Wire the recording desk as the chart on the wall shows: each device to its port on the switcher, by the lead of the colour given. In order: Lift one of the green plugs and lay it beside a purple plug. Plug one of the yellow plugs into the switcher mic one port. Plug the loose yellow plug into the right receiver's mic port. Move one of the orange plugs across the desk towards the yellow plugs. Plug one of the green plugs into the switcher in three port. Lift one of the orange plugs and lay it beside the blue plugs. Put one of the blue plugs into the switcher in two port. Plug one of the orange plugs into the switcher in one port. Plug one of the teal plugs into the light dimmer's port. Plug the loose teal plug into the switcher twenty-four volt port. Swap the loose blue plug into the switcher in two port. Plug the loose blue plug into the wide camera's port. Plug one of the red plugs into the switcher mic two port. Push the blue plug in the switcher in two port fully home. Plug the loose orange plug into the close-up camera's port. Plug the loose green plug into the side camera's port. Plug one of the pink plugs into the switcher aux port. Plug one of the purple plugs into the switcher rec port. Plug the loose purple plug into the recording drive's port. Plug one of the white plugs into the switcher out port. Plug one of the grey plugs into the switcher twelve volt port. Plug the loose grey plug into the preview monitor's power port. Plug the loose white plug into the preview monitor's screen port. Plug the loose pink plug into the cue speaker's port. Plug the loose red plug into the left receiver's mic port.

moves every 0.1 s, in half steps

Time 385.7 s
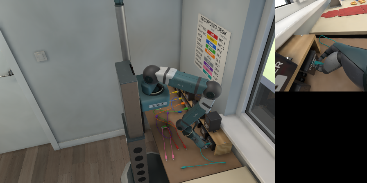C537 R591794476569565533517529406007t515532624i516563625m506544569e582675470

R485476476500508500500m500501504
R485478458500514500500m500500502
R489486458500514500500m500500502
R493494476m500500502
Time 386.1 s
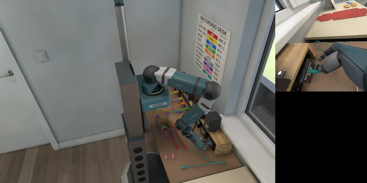C537 R588790469571565527509530405008t515531625i516563626m506544572e579670464

hold
hold
Rm500499501
hold
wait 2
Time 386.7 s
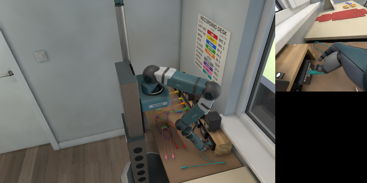C537 R588790468571565527509529405008t515530625i516563626m506543574e579670463

R495496497496494509500t500498500i499502500
R489490493491486521500
R484486488490482526500i500502500
R482486488489480528500
